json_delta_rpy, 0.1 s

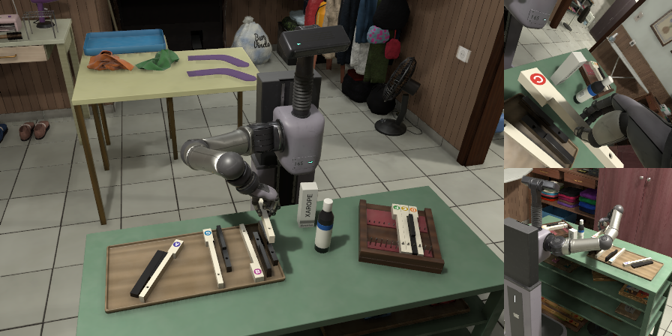R 462 -241 165, -1 -1 -100, 3 100 -1, 10, tips 13 28 104, 20 51 105, 5 50 105, -8 35 47. Base. Camera 1377 -507 945, -81 20 -55, 23 97 2

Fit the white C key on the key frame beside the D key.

{"arm": {"position": {"x": 1.9, "y": 24.7, "z": 13.6}, "rotation": {"roll": 0.1, "pitch": 0.1, "yaw": -1.3}, "grip": 0.00}}
